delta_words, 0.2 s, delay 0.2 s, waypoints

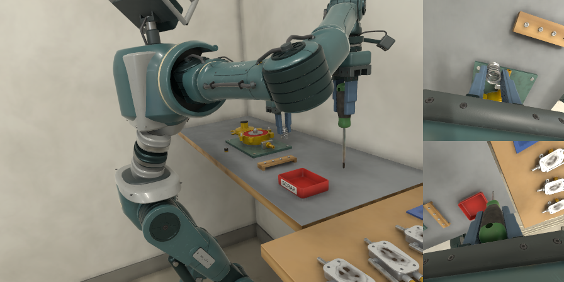R 286 151 652, -1 100 -2, 15 -2 -99, 32. L 233 293 1020, 1 100 -1, -93 1 -36, 25. Base. Camera 380, -3 29 96, 99 11 0

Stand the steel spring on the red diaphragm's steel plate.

R right 0 tipaway 0 close 32 L left 53 up 34 away 69 tipleft 1 close 3 B500500500
